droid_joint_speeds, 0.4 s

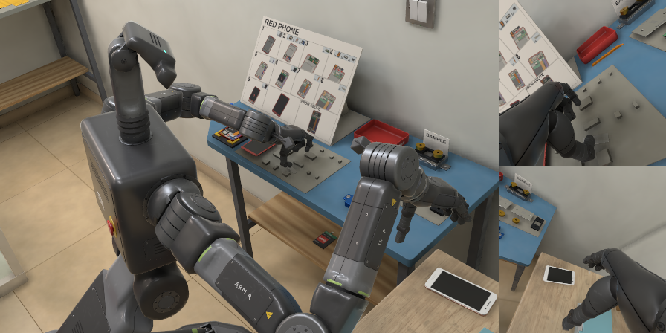R joints 51 77 -9 112 78 -94 24, 430 -426 247, 0 0 -100, 100 0 0, 96, tips 15 -12 123, 21 106 124, 4 106 125, -13 107 122, -28 104 102. L joints 66 41 -75 122 22 -95 86, 490 155 19, 15 4 -99, -96 -25 -15, 38, tips 15 -10 114, 15 -83 115, 6 -43 74, -10 -40 66, -21 -39 59. Torso joints 225. Base. Camera -128 -988 993, 30 74 -60, 88 -45 -12

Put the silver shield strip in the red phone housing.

[0.00, 0.00, 0.00, 0.00, 0.00, 0.00, 0.00, 0.00, 0.000, 0.000, 0.000, 0.000, 0.000, 0.000, 0.000, 0.000, 0.000, 0.000, 0.000, 0.000, 0.000, 0.000, 0.000, -0.01, 0.02, -0.01, 0.02, -0.06, 0.03, 0.01, 0.60, 0.000, 0.000, 0.000, 0.000, 0.000, 0.000, 0.000, 0.000, 0.000, 0.000, 0.000, 0.000, 0.000, 0.000, 0.000, 0.000, 0.000, 0.000, 0.000]
